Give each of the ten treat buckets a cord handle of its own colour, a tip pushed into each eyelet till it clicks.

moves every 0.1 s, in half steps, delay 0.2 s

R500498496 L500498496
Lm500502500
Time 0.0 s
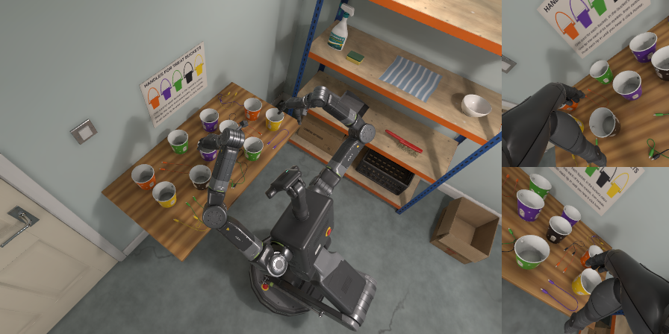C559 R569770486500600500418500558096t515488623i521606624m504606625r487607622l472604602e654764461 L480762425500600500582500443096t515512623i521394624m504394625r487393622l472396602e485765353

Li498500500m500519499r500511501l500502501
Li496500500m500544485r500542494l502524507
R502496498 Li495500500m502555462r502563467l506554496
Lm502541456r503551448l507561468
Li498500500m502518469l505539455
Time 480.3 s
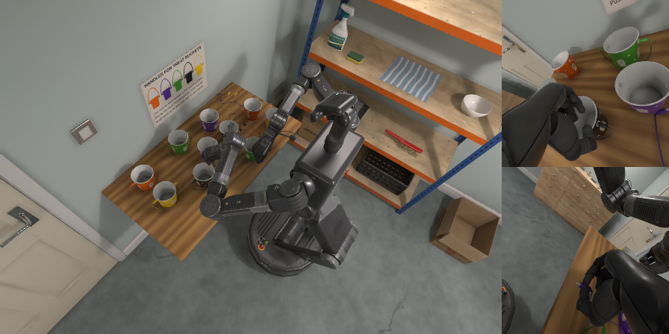C559 R534803441490599486441483421000t518536606i519554608m506545562r490543556l478542551e594742530 L476802441499600505600500507012t517472606i517434608m507457574r490460566l479461560e483776364

L515506542502460496500e495442572
L515506542502460496500e503452572
L515506542502462496500e507462570
L513504540502464496500e511472564
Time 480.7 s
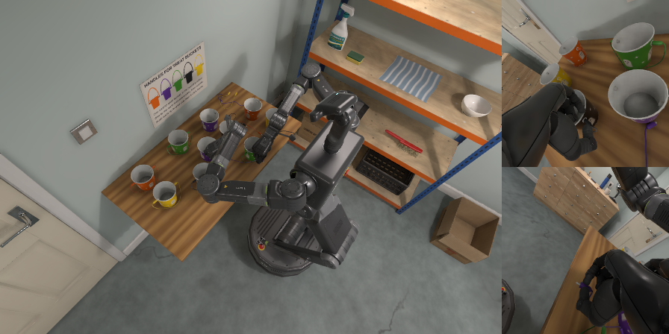C559 R534803441490598486441483421000t518536606i519554608m506545562r490543556l478542551e594741530 L478804450500600506593498537012t517472606i517434608m507457574r490460566l479461560e480759382

L511504534502470498500e513482554
L508502524502478498500e511488538
L506502514502486498500e508494524
L504500504500492500500
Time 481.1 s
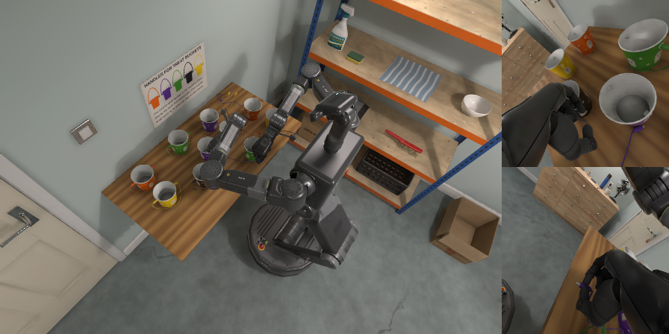C559 R534803441490598486441483421000t518536606i519554608m506545562r490543556l478542551e594741530 L480806457501600507584496555012t517472606i517434608m507457574r490460566l479461560e481755391

hold
L502500498500500500500
hold
hold
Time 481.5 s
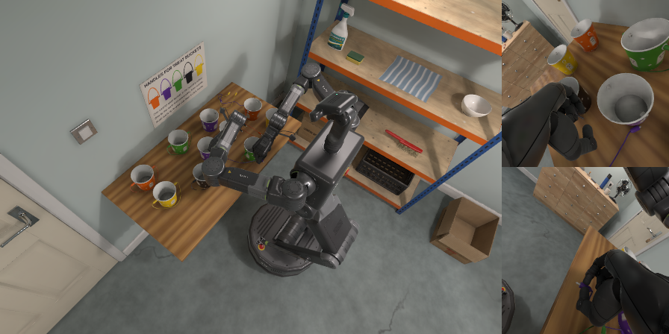C559 R534803441489598486441483421000t518536606i519554608m506545562r490543556l478542551e594741530 L481806458501600507581495559012t517472606i517434608m507457574r490460566l479461560e482754394

hold
hold
R502498496 L500498496
hold
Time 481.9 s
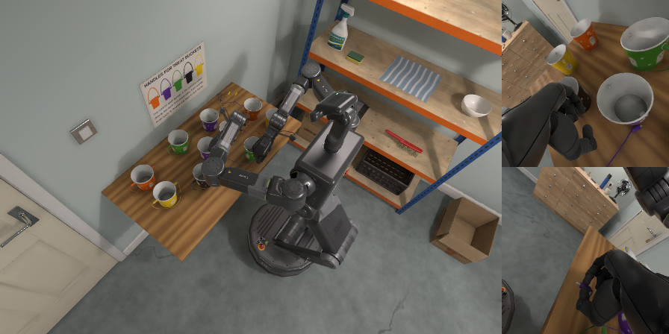C559 R534803441490598486441483421000t518536606i519554608m506545562r490543556l478542551e594741530 L481806458501600507581495558012t517472606i517434608m507457574r490460566l479461560e482754394

hold
hold
hold
hold
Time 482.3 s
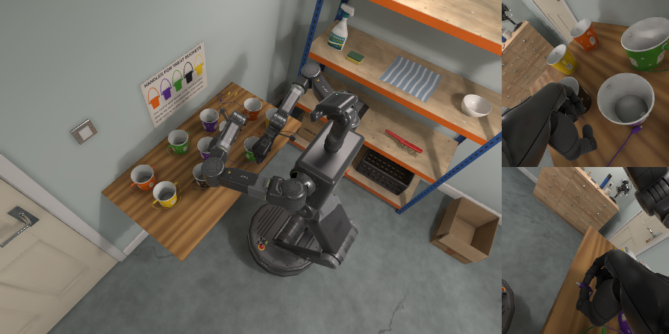C559 R534803440489598486441483421000t518536606i519554608m506545562r490543556l478542551e594741530 L480806458501600507581495558012t517472606i517434608m507457574r490460566l479461560e482754394

hold
hold
hold
hold
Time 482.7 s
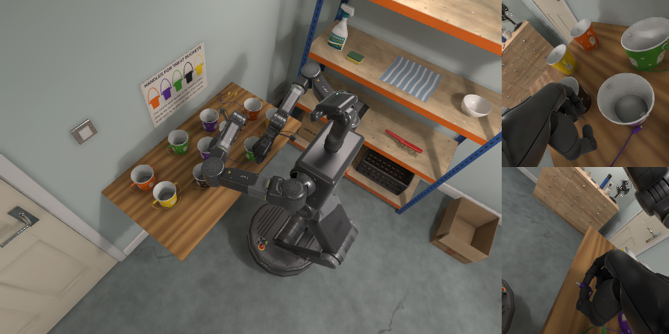C559 R534803440490598486441483421000t518536606i519554608m506545562r490543556l478542551e594741530 L480806458501600507581495558012t517472606i517434608m507457574r490460566l479461560e482754394

hold
hold
hold
hold
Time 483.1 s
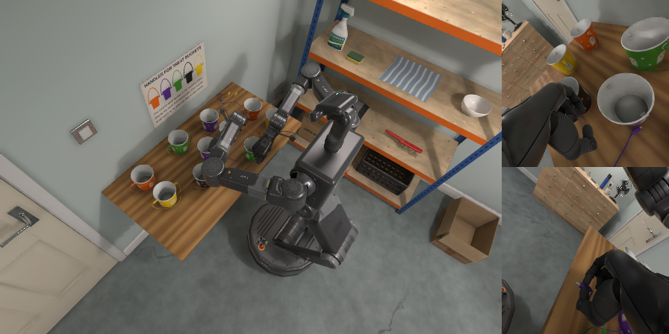C559 R534803440490598486441483421000t518536606i519554608m506545562r490543556l478542551e594741530 L480806458501600507581495558012t517472606i517434608m507457574r490460566l479461560e482754394

hold
hold
hold
hold
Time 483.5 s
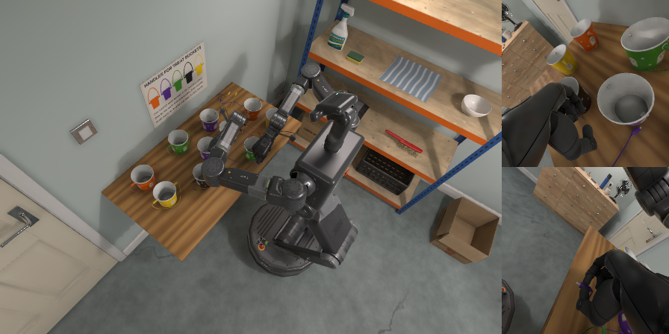C559 R534803440490598486441483421000t518536606i519554608m506545562r490543556l478542551e594741530 L481806458501600507581495558012t517472606i517434608m507457574r490460566l479461560e482754394

hold
hold
hold
hold
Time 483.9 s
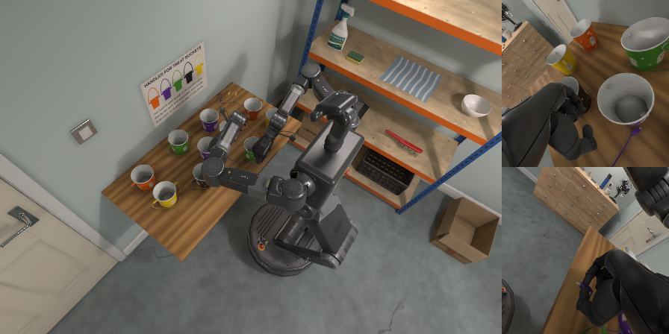C559 R534803440490598486441483421000t518536606i519554608m506545562r490543556l478542551e594741530 L481806458501600507581495558012t517472606i517434608m507457574r490460566l479461560e482754394

hold
L496494492500504500500t500504500i500496499e494486490
L490490486500510502500t499507500i499494499e490480482
L480482474500518502500i499494500e485476466
